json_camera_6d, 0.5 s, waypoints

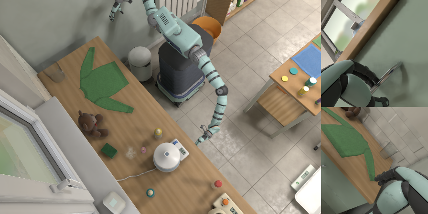R -322 -676 1798, 2 37 93, -73 63 -24, 81, tips 13 -10 103, 18 89 104, 3 90 105. L 255 292 1783, -56 77 32, 41 -8 91, 30, tips 13 -18 105, 18 -60 105, 4 -61 105. Base. Camera 1883, -1 -38 -93
{"right": {"position": [-0.322, -0.676, 1.798], "rotation": [0.679, 0.676, -0.285, -0.734, 0.634, -0.244], "gripper": 0.081, "thumb": [0.013, -0.010, 0.103], "index": [0.018, 0.089, 0.104], "middle": [0.003, 0.090, 0.105]}, "left": {"position": [0.255, 0.292, 1.783], "rotation": [-0.722, -0.637, 0.271, 0.409, -0.077, 0.909], "gripper": 0.030, "thumb": [0.013, -0.018, 0.105], "index": [0.018, -0.060, 0.105], "middle": [0.004, -0.061, 0.105]}, "base": [0.000, 0.000, 0.000]}

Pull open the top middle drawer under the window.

{"right": {"position": [-0.322, -0.676, 1.798], "rotation": [0.680, 0.676, -0.284, -0.734, 0.634, -0.244], "gripper": 0.081, "thumb": [0.013, -0.010, 0.103], "index": [0.018, 0.089, 0.104], "middle": [0.003, 0.090, 0.105]}, "left": {"position": [0.253, 0.294, 1.782], "rotation": [-0.722, -0.637, 0.271, 0.409, -0.078, 0.909], "gripper": 0.021, "thumb": [0.013, -0.027, 0.105], "index": [0.018, -0.058, 0.106], "middle": [0.004, -0.062, 0.105]}, "base": [0.000, 0.000, 0.000]}
